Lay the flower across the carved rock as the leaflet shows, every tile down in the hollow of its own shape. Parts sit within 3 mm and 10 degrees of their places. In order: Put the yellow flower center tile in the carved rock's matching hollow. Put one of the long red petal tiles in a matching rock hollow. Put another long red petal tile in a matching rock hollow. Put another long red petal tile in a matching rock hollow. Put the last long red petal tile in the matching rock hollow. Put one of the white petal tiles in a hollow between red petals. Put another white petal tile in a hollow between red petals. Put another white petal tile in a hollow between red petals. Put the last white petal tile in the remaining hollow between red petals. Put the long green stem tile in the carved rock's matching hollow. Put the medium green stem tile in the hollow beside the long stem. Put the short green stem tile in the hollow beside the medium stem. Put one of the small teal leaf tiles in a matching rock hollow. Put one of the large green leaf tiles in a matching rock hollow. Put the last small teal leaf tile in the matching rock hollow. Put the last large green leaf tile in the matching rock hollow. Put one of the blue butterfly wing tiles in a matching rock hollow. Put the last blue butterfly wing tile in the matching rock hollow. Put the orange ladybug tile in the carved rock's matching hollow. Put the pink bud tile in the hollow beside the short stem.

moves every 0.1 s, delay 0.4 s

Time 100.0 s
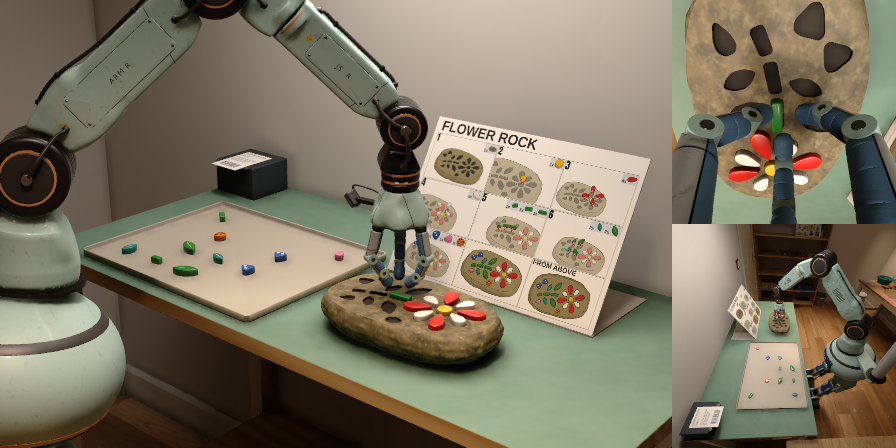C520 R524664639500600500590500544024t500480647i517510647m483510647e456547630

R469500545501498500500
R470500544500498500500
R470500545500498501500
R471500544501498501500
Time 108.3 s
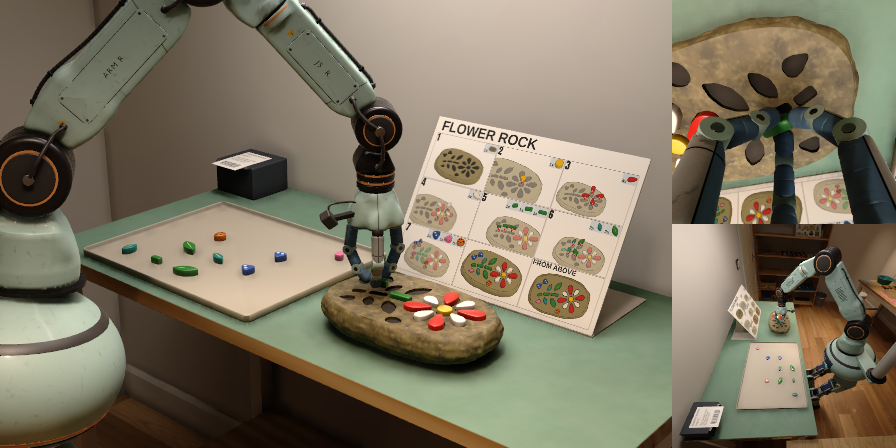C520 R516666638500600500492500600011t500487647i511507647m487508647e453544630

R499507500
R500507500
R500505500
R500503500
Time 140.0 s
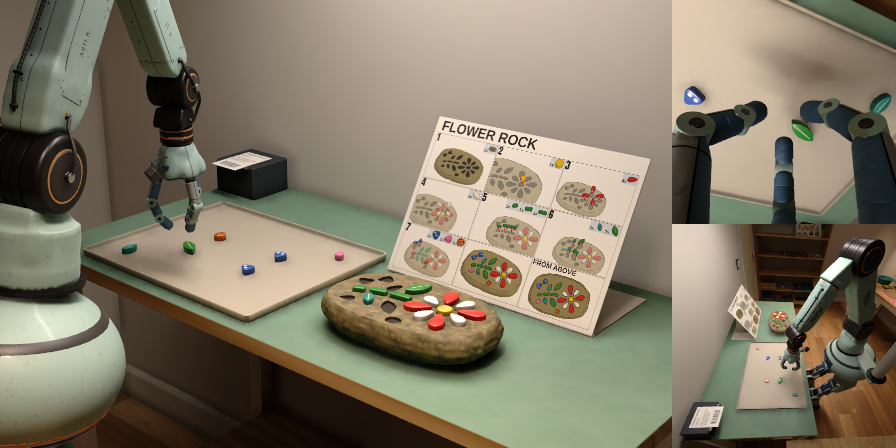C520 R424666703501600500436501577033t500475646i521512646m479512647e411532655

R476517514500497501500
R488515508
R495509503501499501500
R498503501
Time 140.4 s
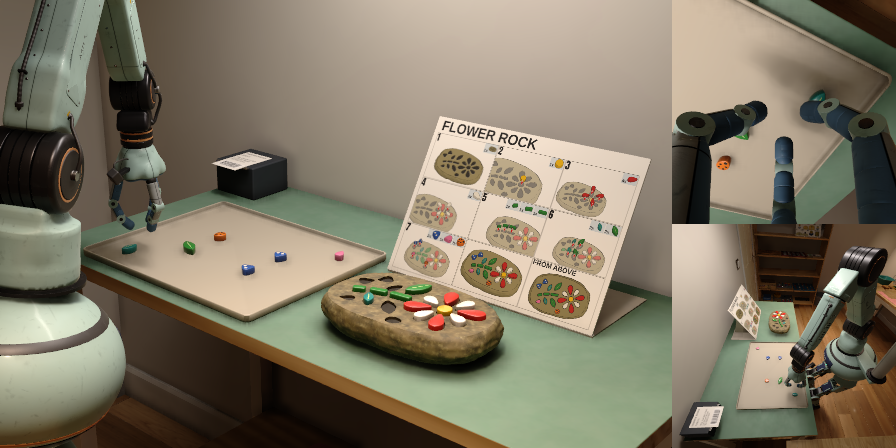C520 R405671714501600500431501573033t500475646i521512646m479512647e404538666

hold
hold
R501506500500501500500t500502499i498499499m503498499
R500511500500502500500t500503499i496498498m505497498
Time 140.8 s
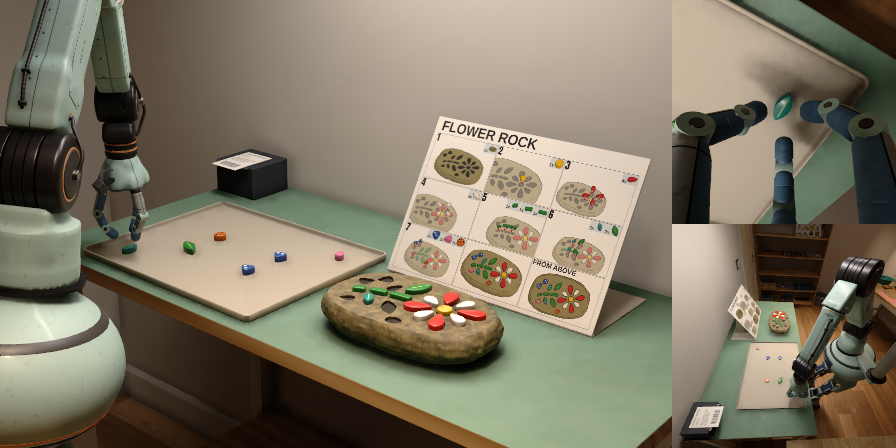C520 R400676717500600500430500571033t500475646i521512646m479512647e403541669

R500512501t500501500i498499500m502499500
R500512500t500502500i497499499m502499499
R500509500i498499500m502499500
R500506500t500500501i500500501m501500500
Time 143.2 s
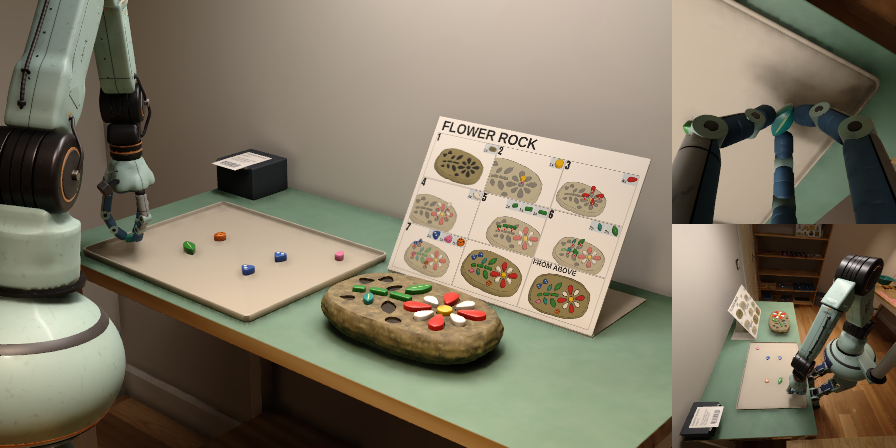C520 R404675714500600500431500573018t500483647i515509647m485508647e405539667

R545492473499501500500
R546493472500502500500
R545495473
R546497472499502499500
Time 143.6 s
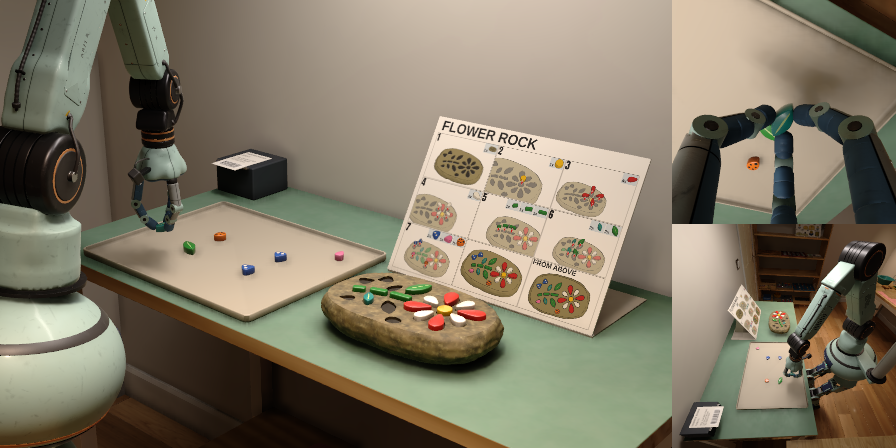C520 R424666702500600501433499575018t500483647i515509647m485508646e413532653

R545498473
R547499473499502499500
R547500473
R545500473500501499500
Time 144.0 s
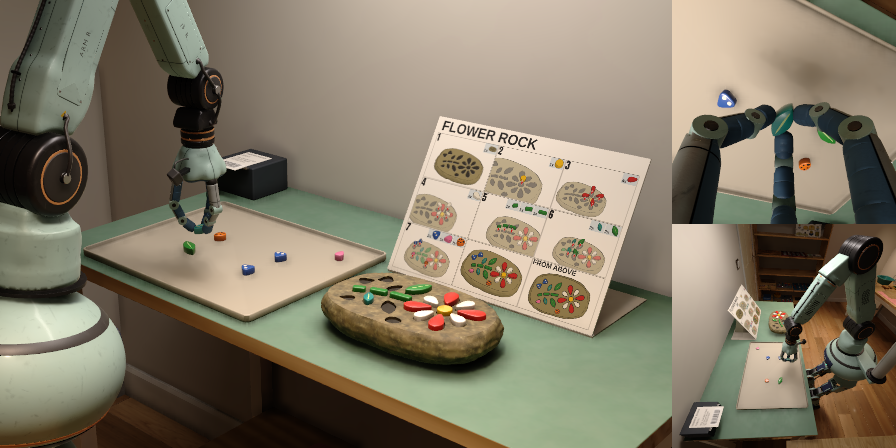C520 R444663690499600501435499576018t500483647i515509647m485508646e419530646

R545500473500502499500
R546500472499502499500
R547500473499502499500
R547501473
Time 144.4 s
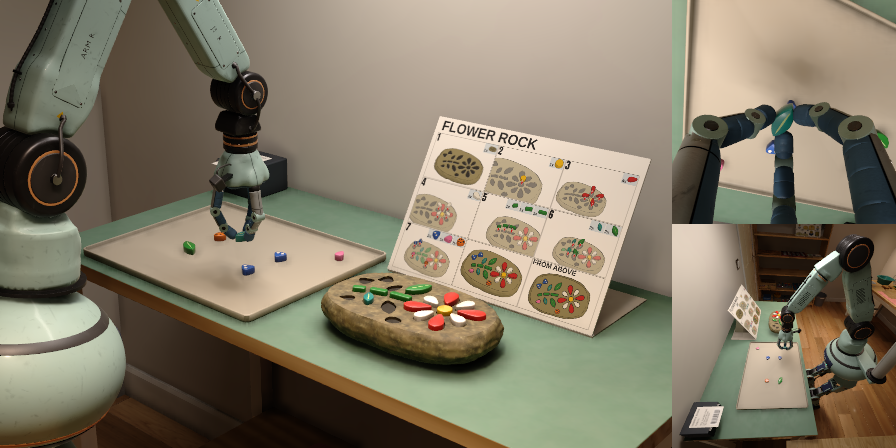C520 R462663680499600500437499577018t500483647i515509647m485508646e424531643

R546501473499501499500
R546500473499502499500
R545500473
R545501473500502500500t500504498m503497498
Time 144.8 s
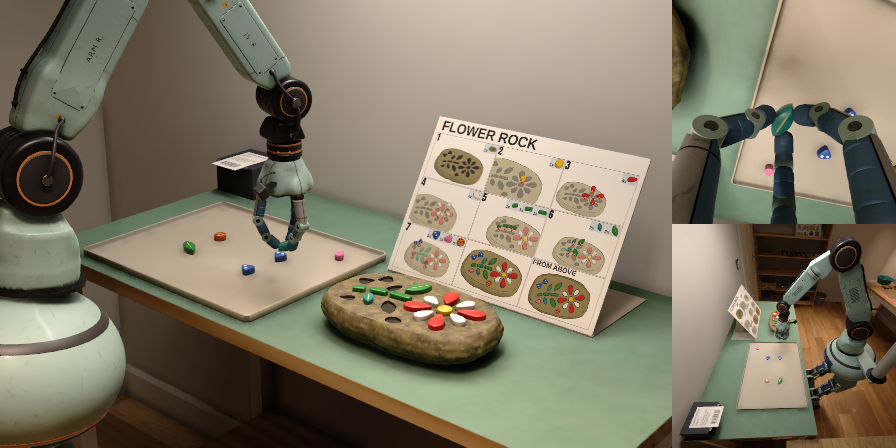C520 R482663668499600500439499579018t500483647i515509647m485508646e433534640

R544501474
R542502476500501499500
R536504479500501499500
R526506485499501499500
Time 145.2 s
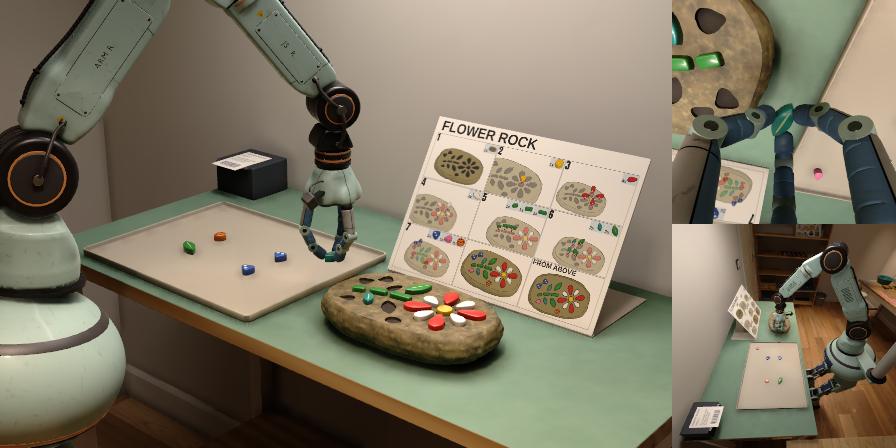C520 R504663655499600500441500580018t500483647i515509647m485508646e446541636

R516507490499501499500
R508504495
hold
hold
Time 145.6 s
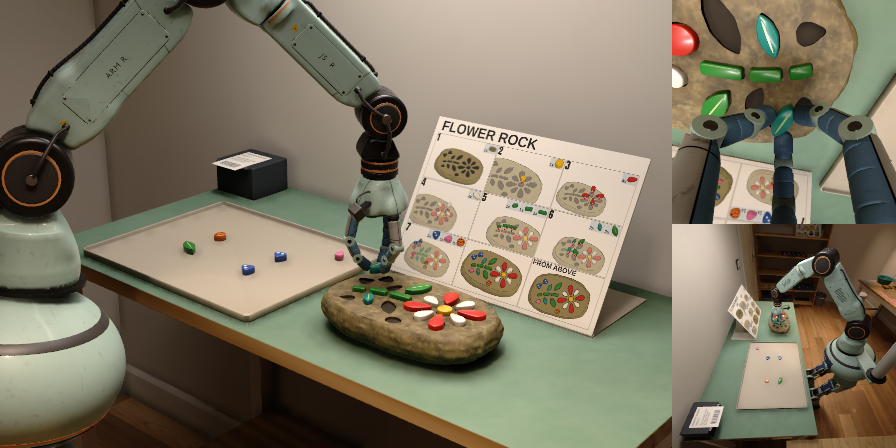C520 R520664646499600501442499581018t500483647i515509647m485508646e454546632

hold
R500503500500499500500
R500506500500498500500
R500508500
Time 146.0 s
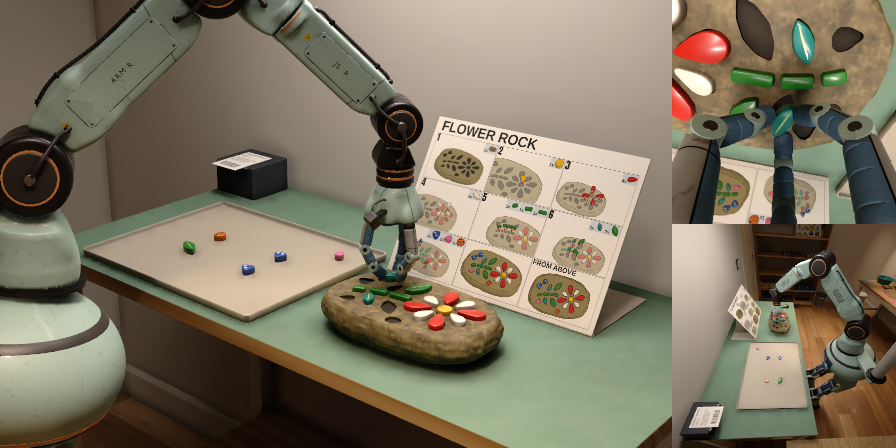C520 R524666643500600500443500582018t500483647i515509647m485508646e457549632

R500508500
R500506500
R500504500
R500502500
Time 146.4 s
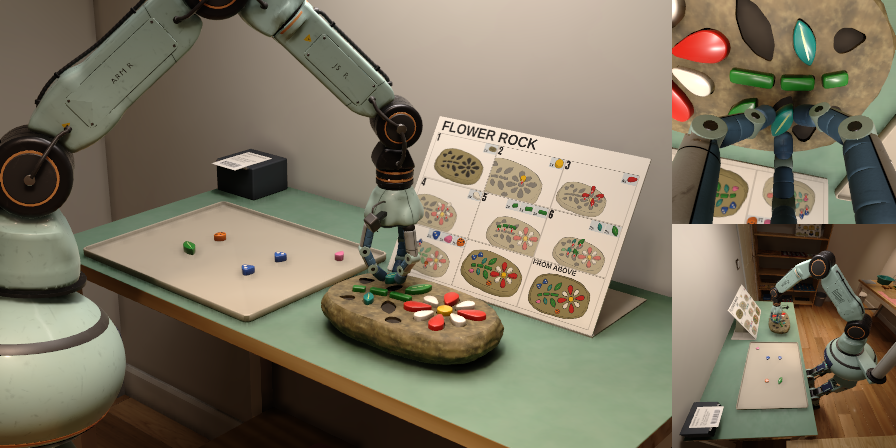C520 R524667643500600500441500581018t500483647i515509647m485508646e458550632

hold
hold
Rt500502499i499498499m502499499
Rt500499500i499500500m501500500
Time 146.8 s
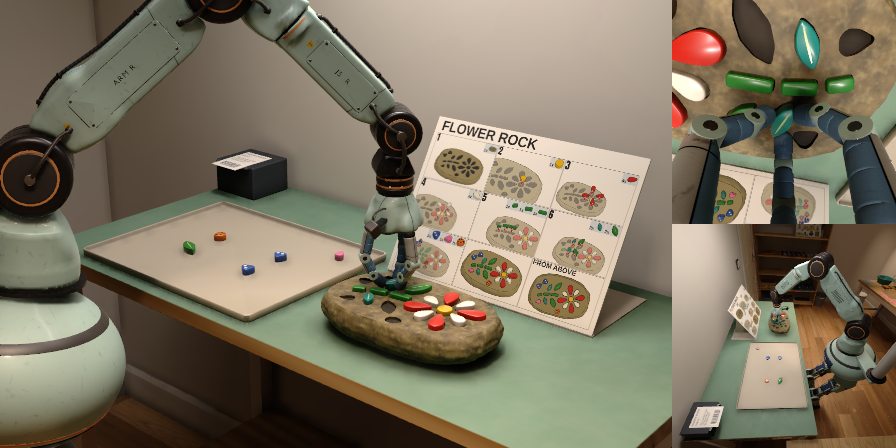C520 R524670643500600500441500581018t500483647i515509647m485508646e459551632

Rt500498500i502501500m498501500
Rt500497500i503502500m497502500
hold
Rm499501500
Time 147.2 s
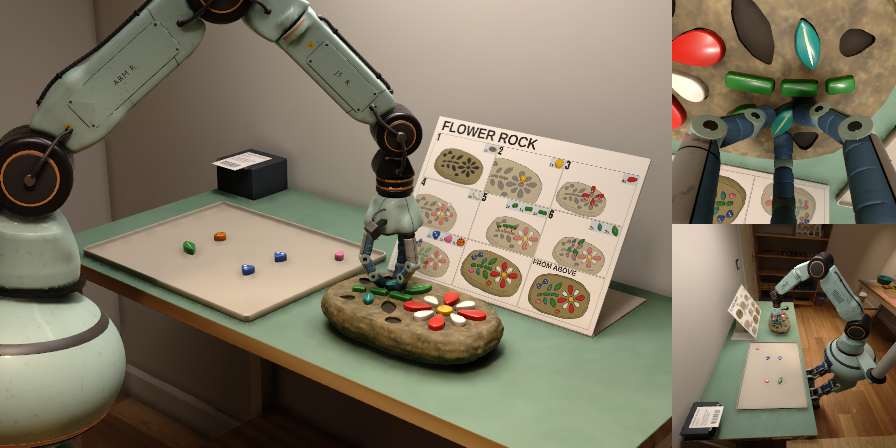C520 R524670643500600500441500581019t500483647i515509647m485508646e459551632

R499496500
R498490501
R492487506
R482488515500499500500
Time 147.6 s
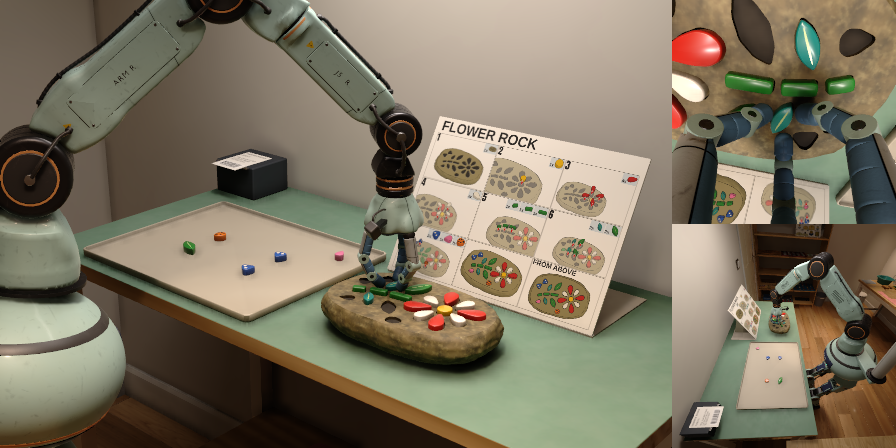C520 R524670643500600500441500581025t500480647i518510647m482510646e459551632

R472490523500497500500
R464494529500496500500
R460498532500496501500
R460500532500496501500
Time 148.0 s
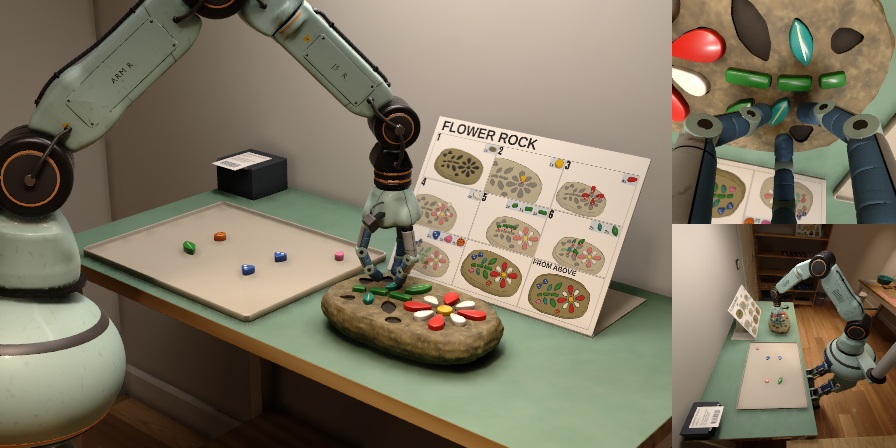C520 R522666645500600500441500581026t500479647i518511647m482510646e454547633

R459500533500496501500
R459500533501496500500
R459500533501496500500
R460500532500497501500
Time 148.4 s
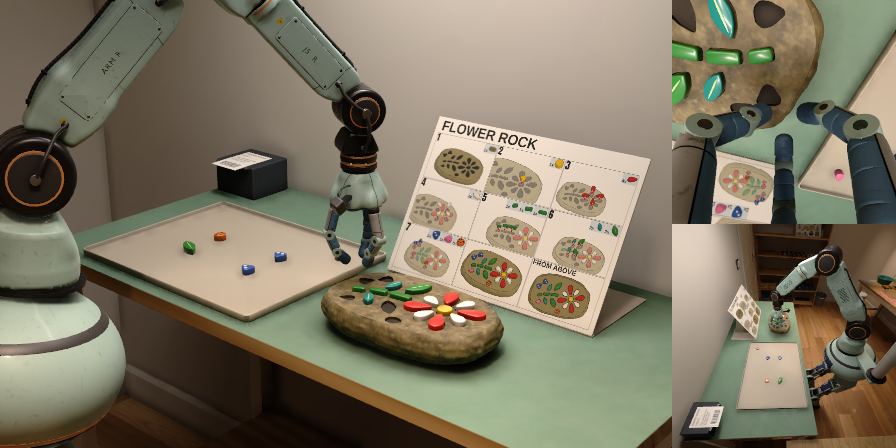C520 R506664658500600500437501577026t500479647i518511647m482510646e445540638

R460500532500497501500
R459500533500496501500
R458501533500496501500
R459502533501496501500
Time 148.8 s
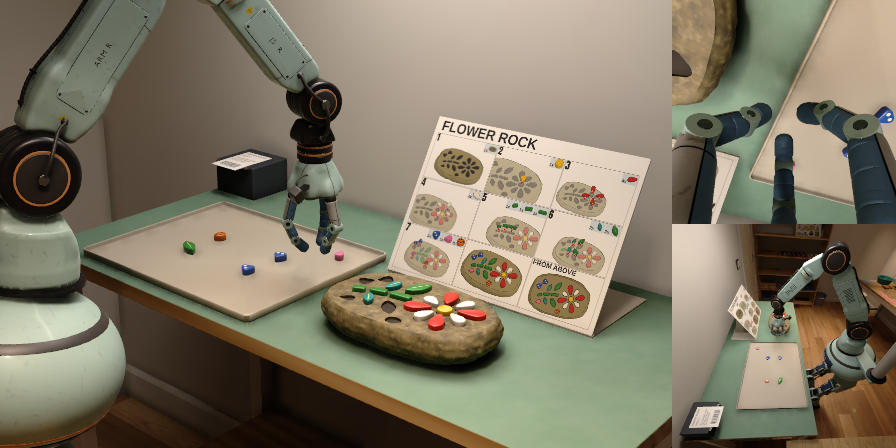C520 R490664670501600500433501574026t500479647i518511647m482510646e437537642

R459503533501496500500
R459504533501496500500
R460505533500496501500
R460507533500496501500
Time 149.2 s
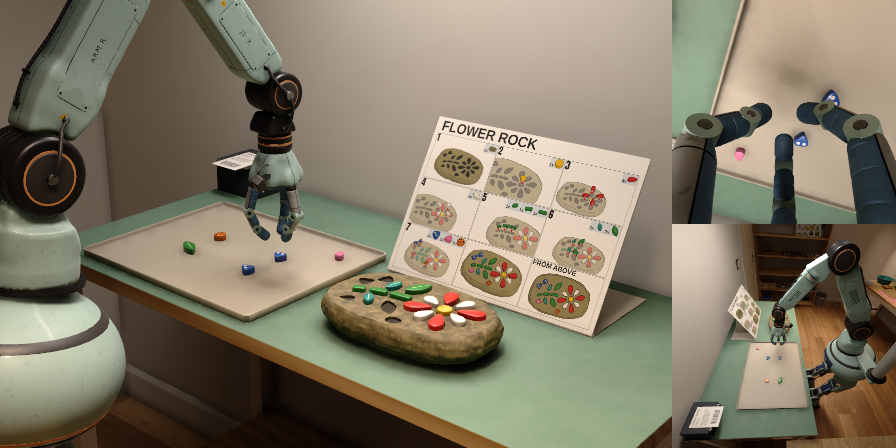C520 R472664684500600499429501570026t500479647i518511647m482510646e430535647

R460509532501496501500
R461511531501496501500
R464513529501496501500
R467515526500497501500
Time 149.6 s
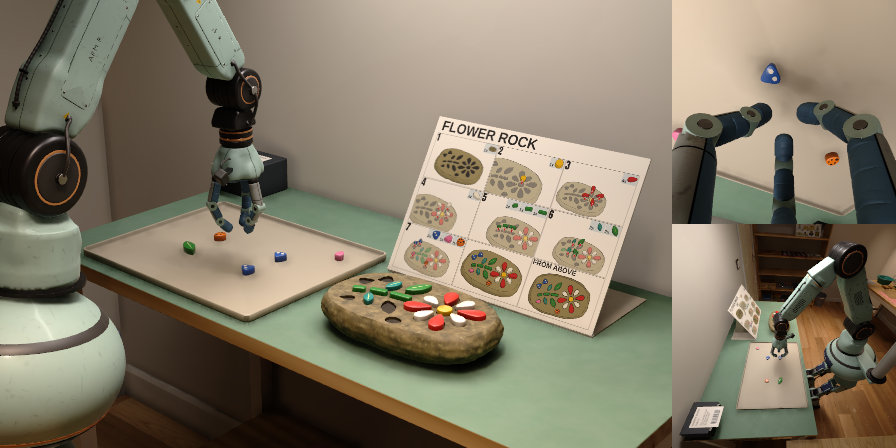C520 R454665698501600499425501566026t500479647i518511647m482510646e423535653

R475516521500497500500
R485516513
R493512506501499501500
hold
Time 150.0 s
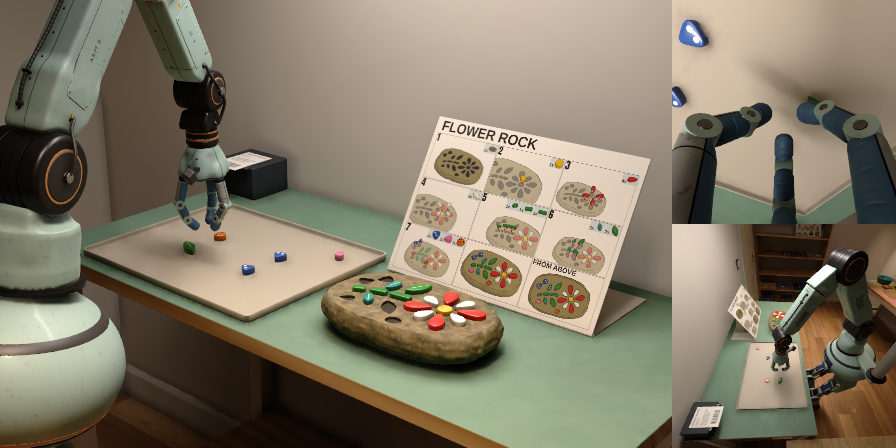C520 R437670712500600500421500561026t500479647i518511647m482510646e418539662

hold
hold
hold
R500505500t500495500i504502500m495503501
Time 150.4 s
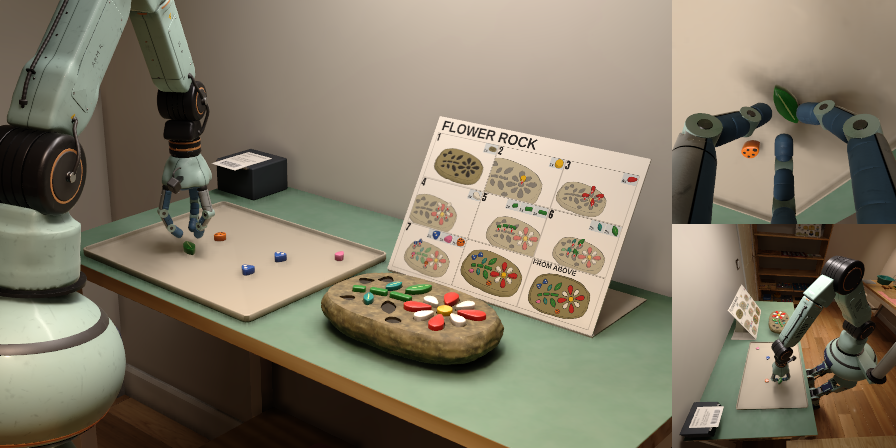C520 R430677718500600500419500559026t500479647i518511647m482510646e417544669

R500511500500501500500m495503501
R500513500m496503500
R500512499
R500509499
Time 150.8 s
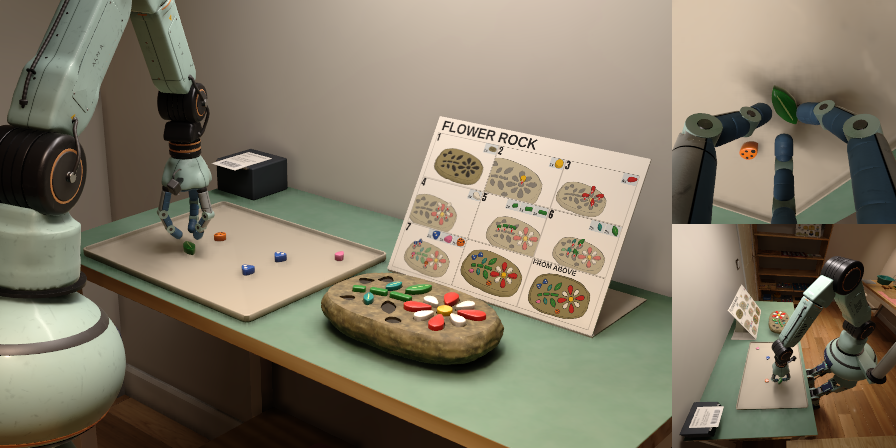C520 R430676718500600500419500559026t500479647i518511647m482510646e417543669

R500506500
hold
R500501500
hold
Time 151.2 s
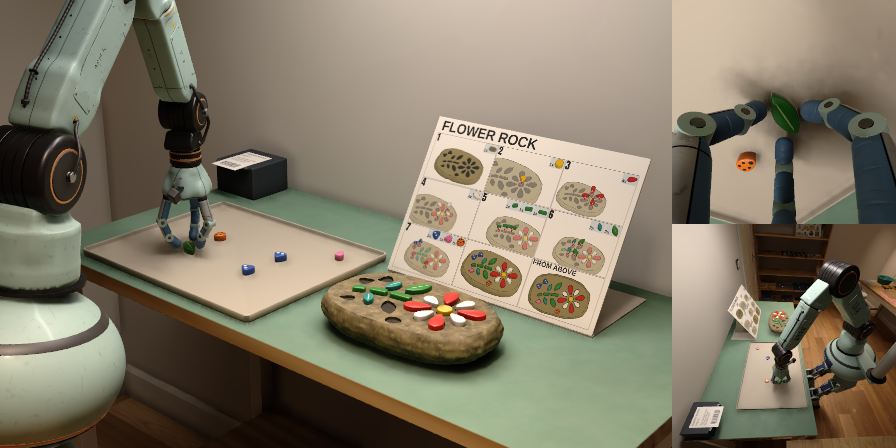C520 R430681718500600500420500560035t500474647i522513647m478513647e418546671

hold
Rt500506500i495497500m504497500
hold
Rt500506500i495497500m504497500
Rt500506500i495497500m504497500
Rt500503499i496498498m503498499
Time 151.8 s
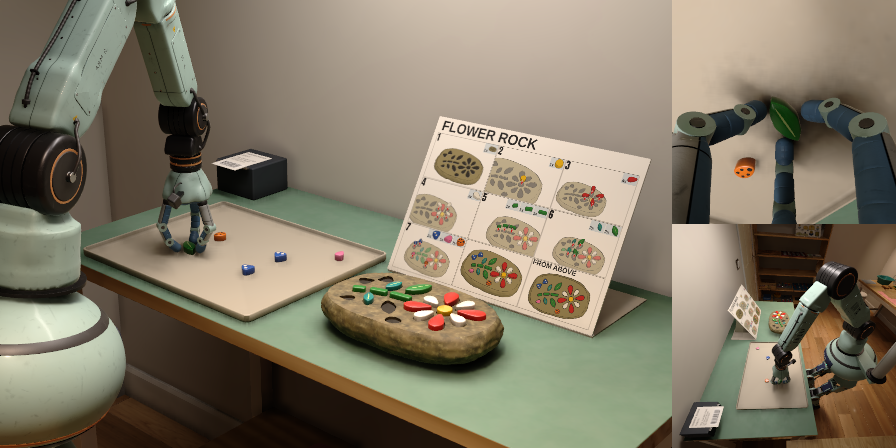C520 R430683718500600500420500560035t500475647i522513647m478513647e418547672

Rt500504498i494497497m505498498
R500499500
R500493500
R502487498i495497498
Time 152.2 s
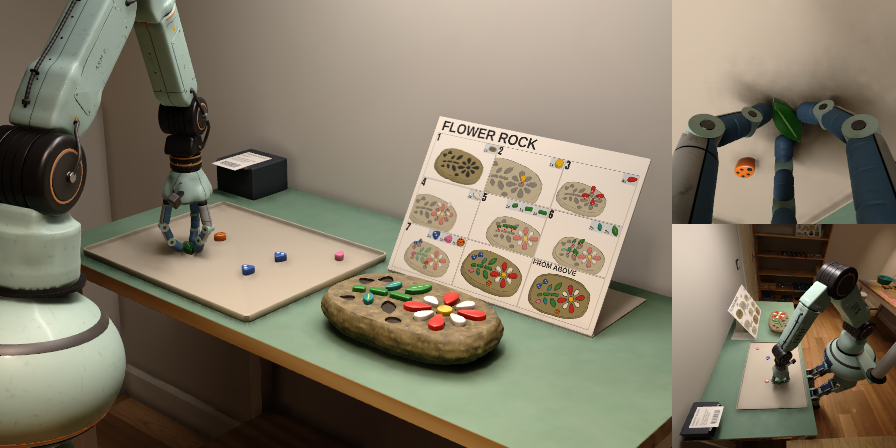C520 R430683718500600500420500560026t500480648i518511648m481511647e418547672

R508480492500501500500
R515475485500503500500
R524475475500504500500
R531478468500504500500
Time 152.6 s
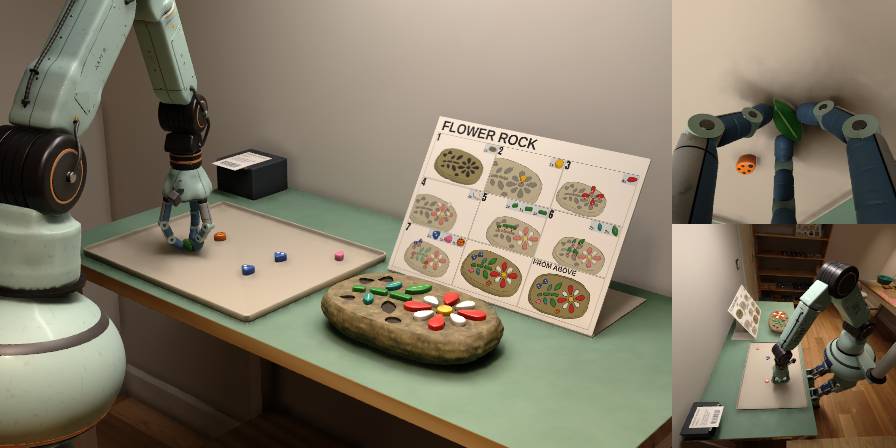C520 R430681718500600500420500560026t500480647i518511647m481511647e418546672

R535482465500504500500
R536486464499504500500
R536489464499504499500
R537491463499505499500
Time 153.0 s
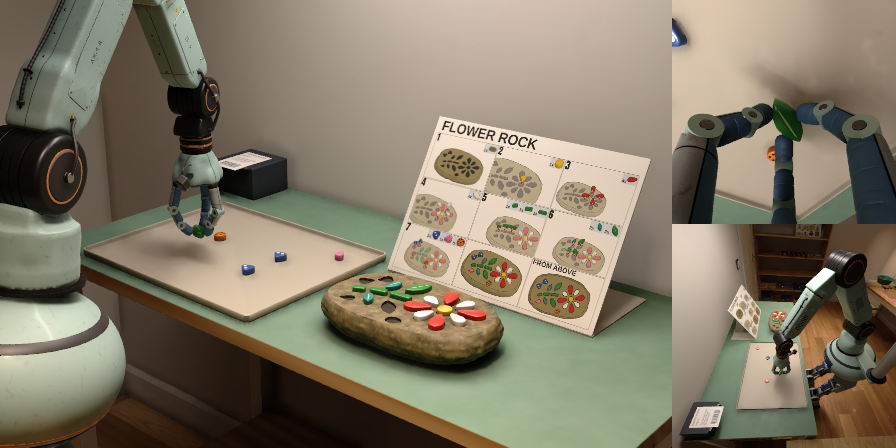C520 R438671710500600500422499563026t500481647i518511647m481511647e418540663

R536494463499505500500
R537495463500504500500
R537497463500504499500
R537498461499505499500
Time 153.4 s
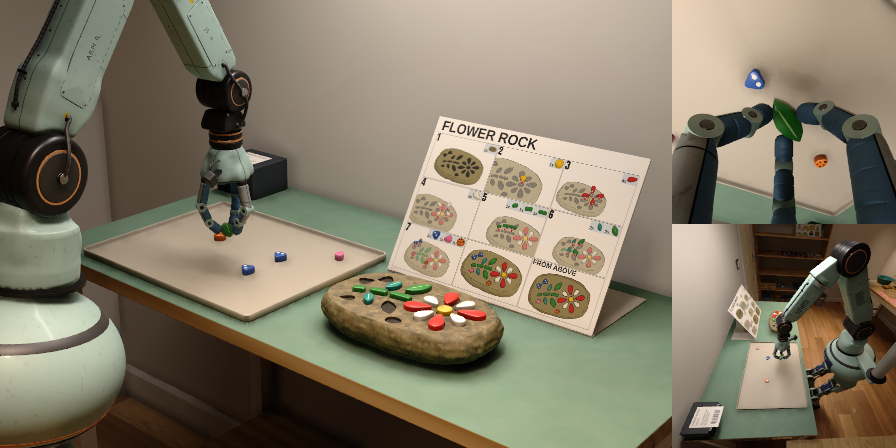C520 R454665694500600500426500568026t500481647i518511647m481511647e422534651

R537499462499504500500
R537499463499504500500
R537500464499505499500
R537500462499505499500
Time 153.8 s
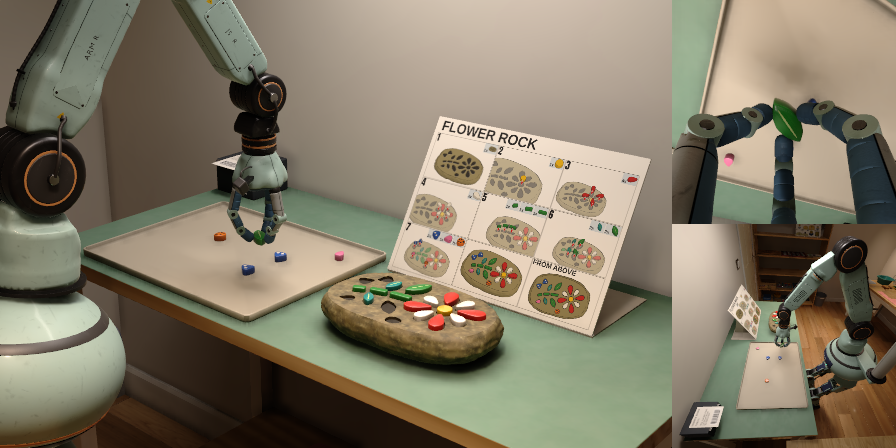C520 R472663675500600501432499573026t500481647i518511647m481511647e428533642

R537500462499504499500
R538500462499504499500
R536500463500504500500
R537501462500505500500
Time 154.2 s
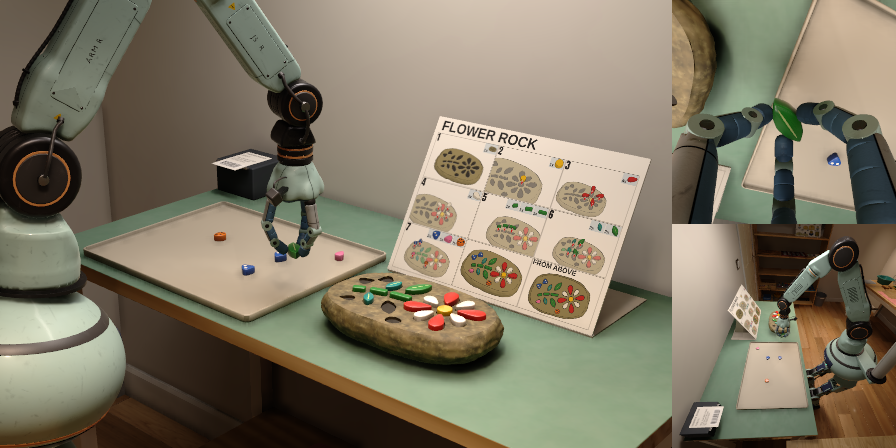C520 R488663659499600500437499578026t500481647i518511647m481511647e436534637

R537501463499505499500m505499498
R536500464499504499500
R534501466499504499500
R529504471500504499500
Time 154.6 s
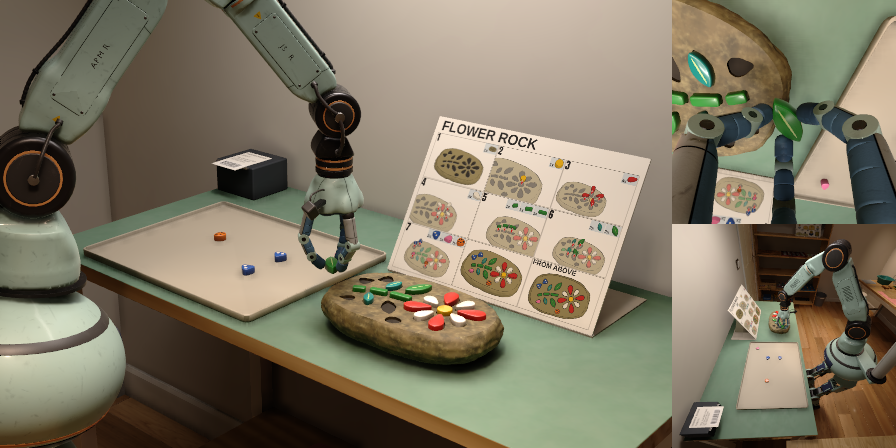C520 R504663643499600501442499582026t500481647i518511647m481511647e445538631

R522506478
R513507487499502500500
R506504494
hold
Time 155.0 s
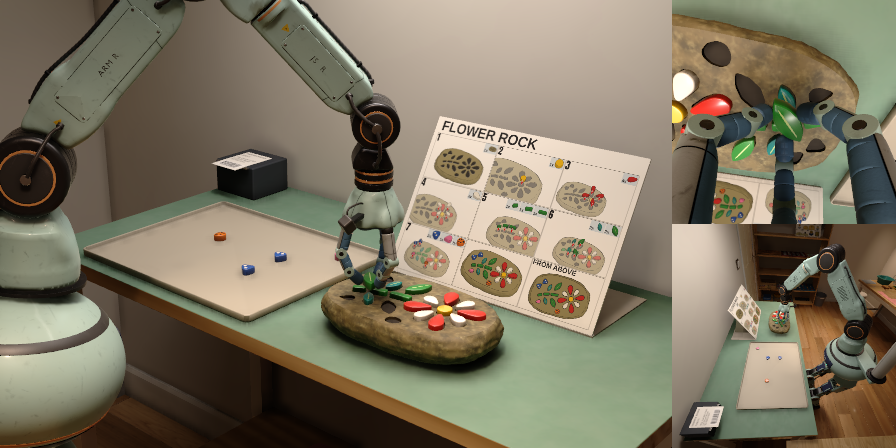C520 R517663630500600500447500585026t500481647i518511647m481511647e451542626

R500500500500500499500
R500500500
hold
R500503499500498500500
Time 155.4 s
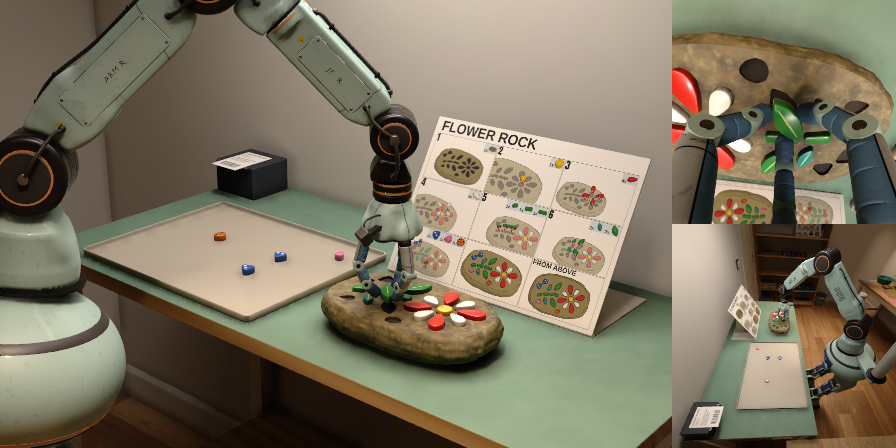C520 R522666625499600500449500586026t500481647i518511647m481511647e457546623

R501506498
R501507498500498500500
R500507499
R499506500500500500500
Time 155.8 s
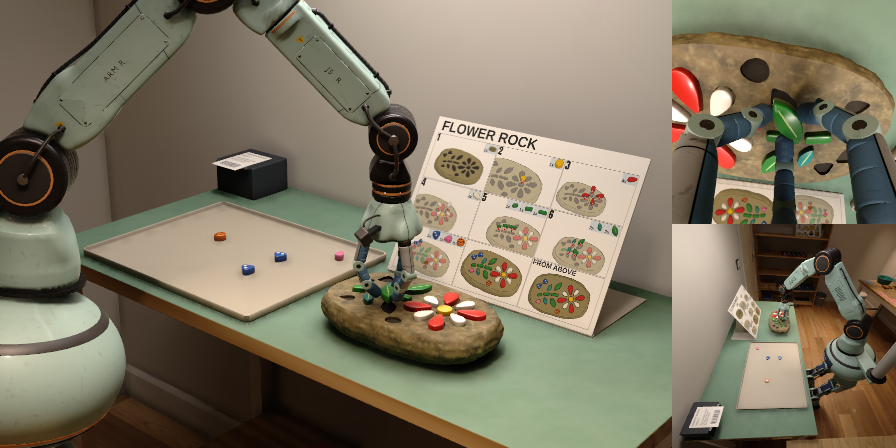C520 R522666624500600500449500586026t500481647i518511647m481511647e456546623

R500504500
R500502500
R500501500
hold
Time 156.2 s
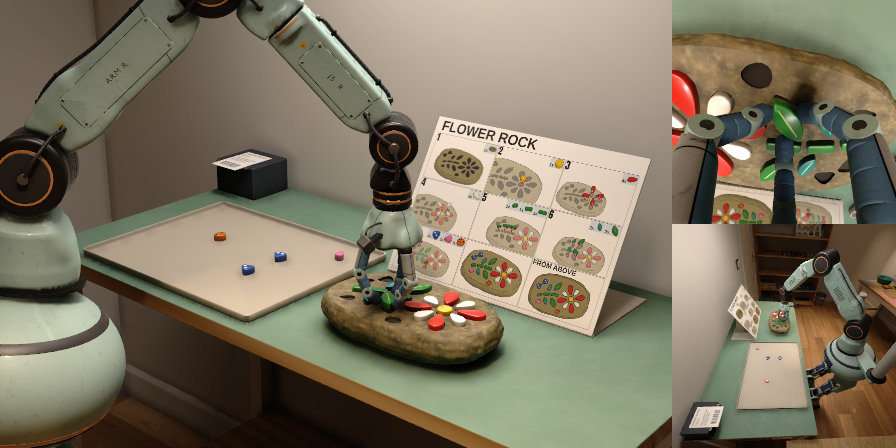C520 R522669624500600500447500585026t500481647i518511647m481511647e458548623

hold
Rt500502499i496498498m504499498
Rt500501500i499499500m501500500
R500499500t500499500i501500500m499501500
Rt500497500i503502500m497502500
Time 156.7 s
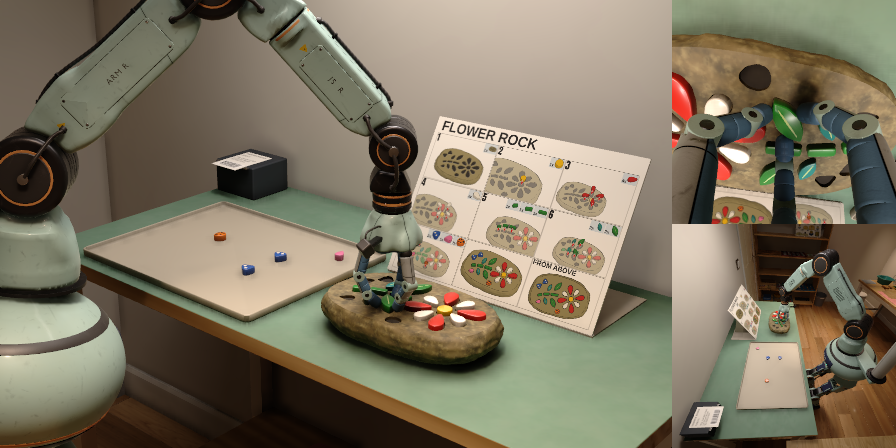C520 R522670624500600500447500585026t500481647i518511647m481511647e458548623

Rt500496500m497502500
hold
Rt500498500m500499500
Rm501499500
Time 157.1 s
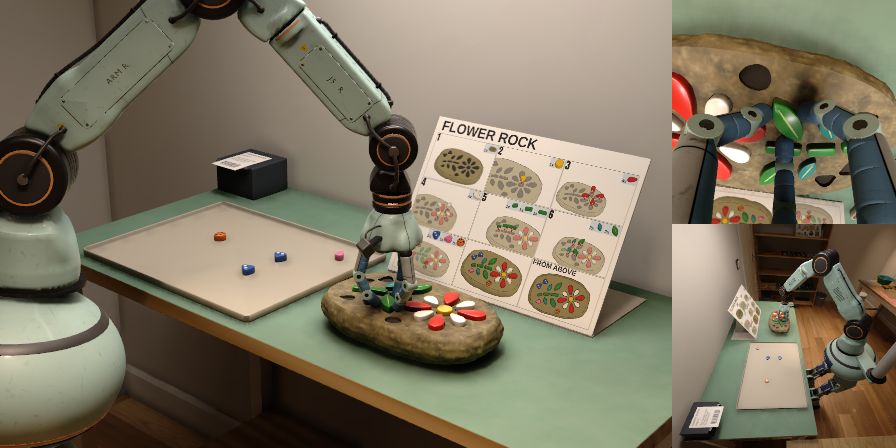C520 R522669624500600500447500585028t500480647i520511648m480512647e458548623

R500499500
R500494501
R498489504
R491487514i499499500
R484489526
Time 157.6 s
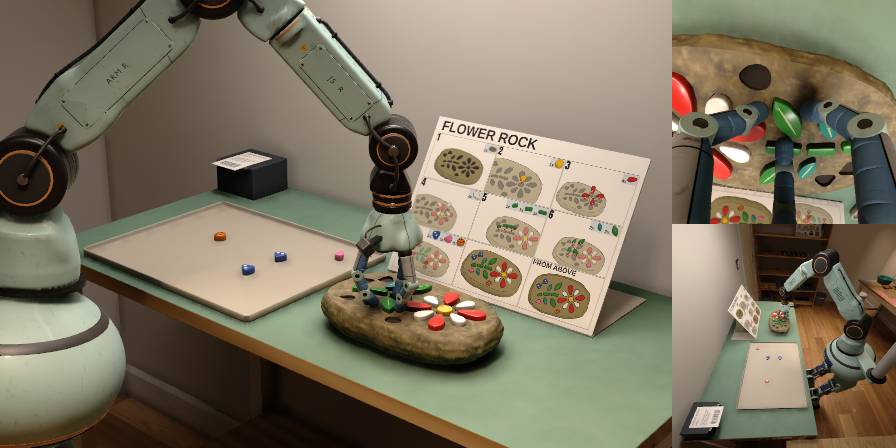C520 R522669624500600500447500585033t500476647i522513647m479513647e458548623

R479493537i499499499
R476497542
R474499544
R474500543
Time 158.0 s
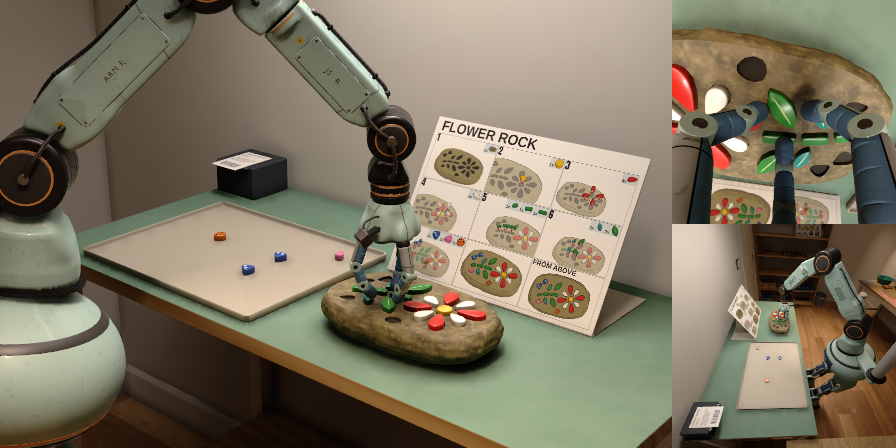C520 R520665628500600500447500585033t500476647i521512647m479512647e454544626

R474500544
R475501544
R474502545
R474503545501501500500
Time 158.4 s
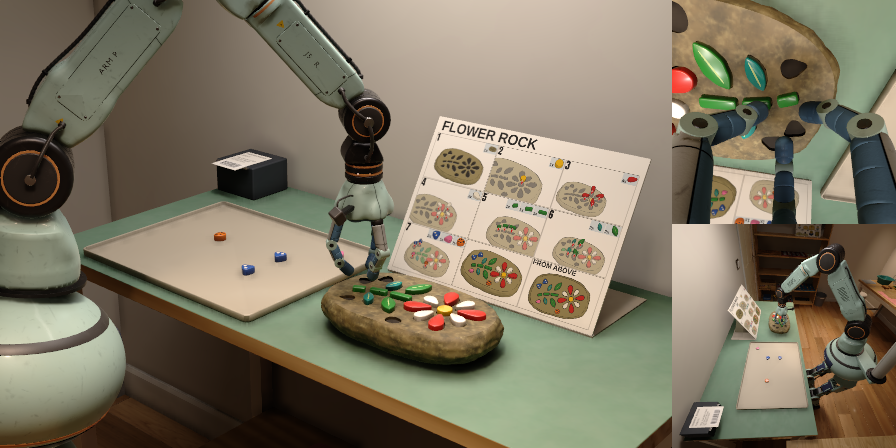C520 R509664646500600499447501585032t500476647i520512646m479512647e447540634

R474503544
R474504544
R475506543500500501500
R475508543
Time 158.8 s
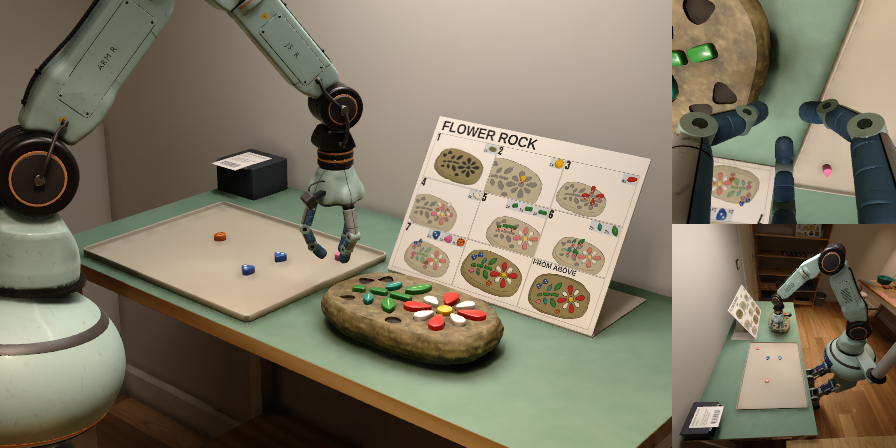C520 R499664663500600499447501585032t500476647i520512646m479512647e443540640

R475509542
R475512542
R478514538
R481516531501501500500
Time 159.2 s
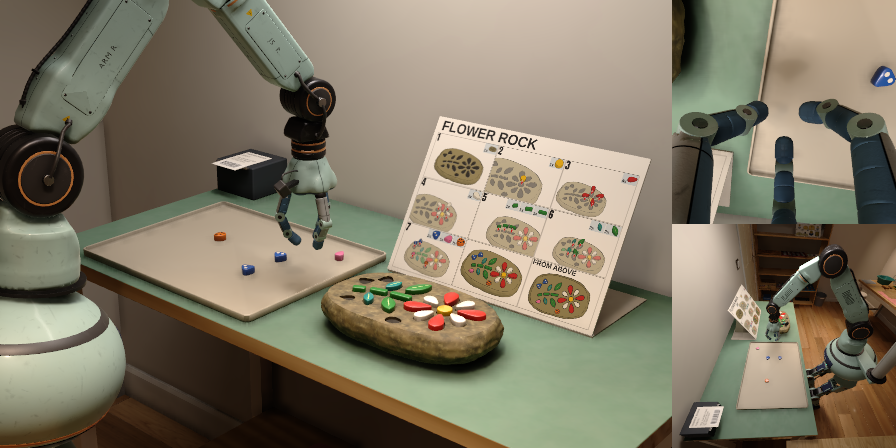C520 R488666682500600499448501585032t500476647i520512646m479512647e438541648

R487516522
R493514512
R498508504
hold
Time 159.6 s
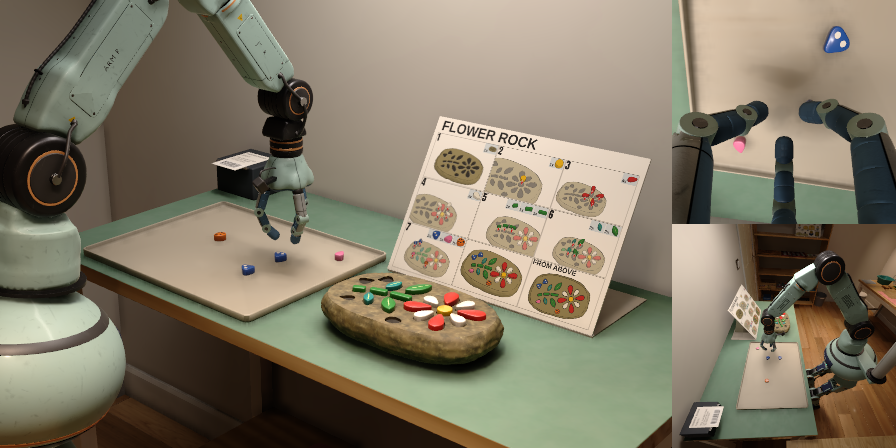C520 R477671700500600499448501585032t500476647i520512646m479512647e436545657

R500500500
hold
Rt500502500m501499500
R500505500t500505498i496498498m505497498
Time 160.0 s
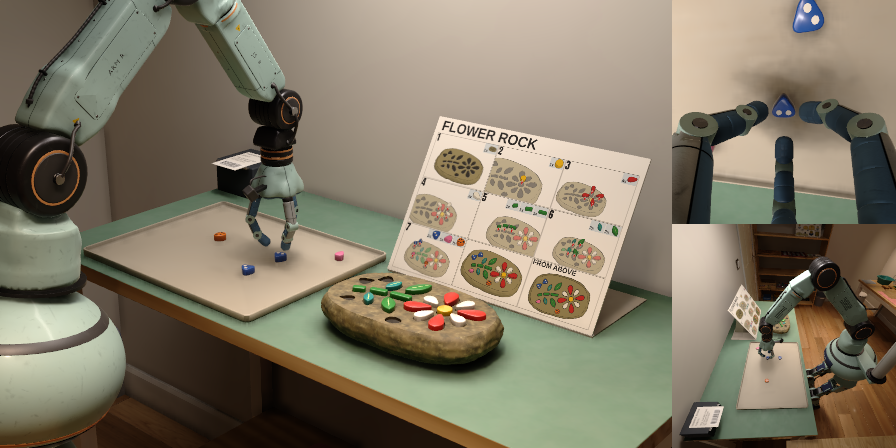C520 R474677706500600500448500586032t500476647i520512646m479512647e436549662

R500510500t500501500i500500501m501499500
R500512500t500503499i496498499m504498499
R500512500t500499501i502501501m499501501
R500510500i500500501
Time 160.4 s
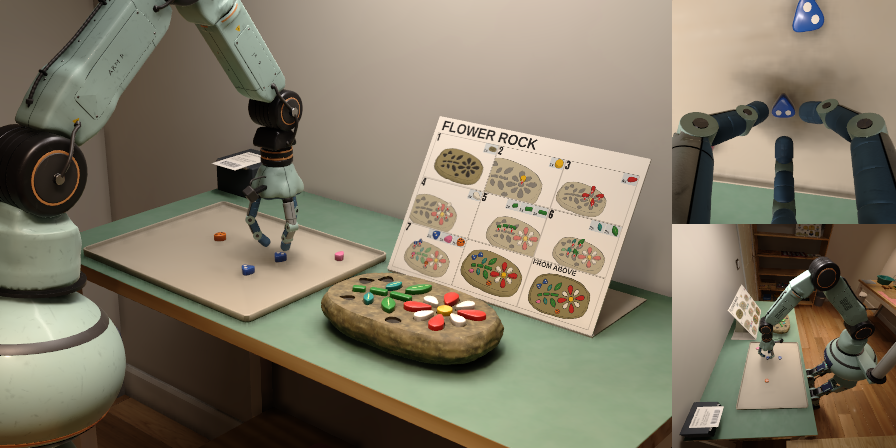C520 R473677706500600500448500586029t500478647i520511646m480511646e437549663

R500506500i501500501
Rm499500500
hold
R500500500
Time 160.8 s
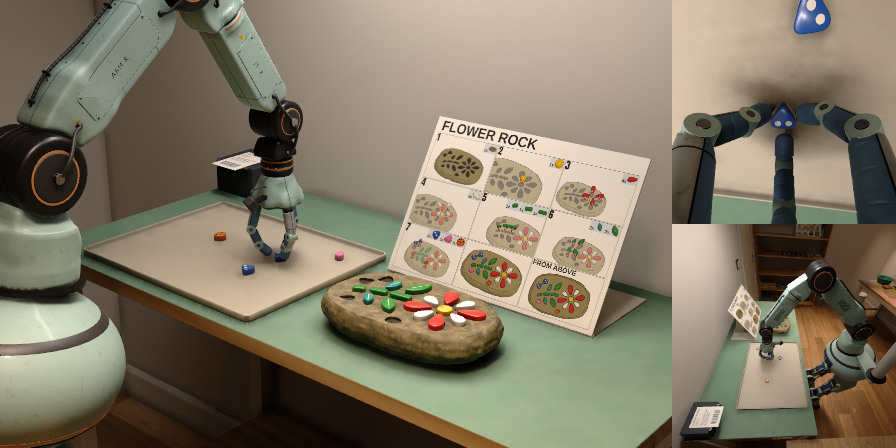C520 R473682706500600500448500586027t500478647i519511646m482511646e438552664

hold
Rt500506500i495497500m504498500
hold
Rt500506499i495497499m504498500
Rt500506499i494497499m504498500
Rt500503500i497499500m504497500
Rt500502499i496498498m503498498
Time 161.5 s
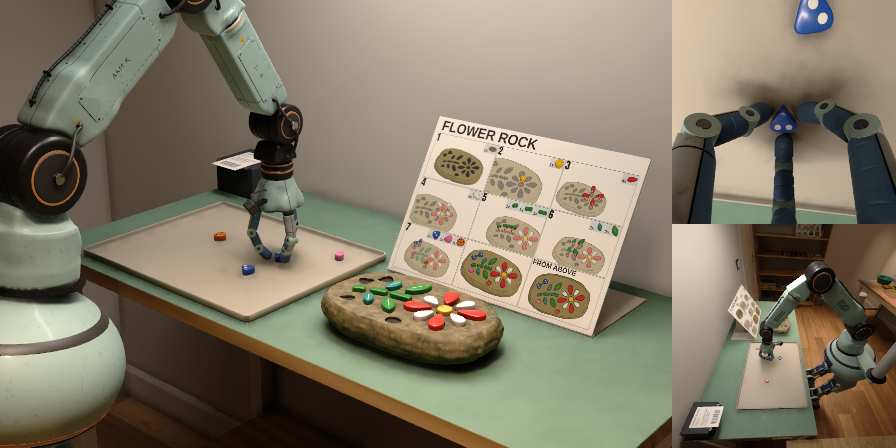C520 R473683706500600500448500586023t500481647i517510647m482510647e438552665

R500499500t500503498i495497497m504497497
R500494500m504498497
R501487498i496498498
R507479492500504500500
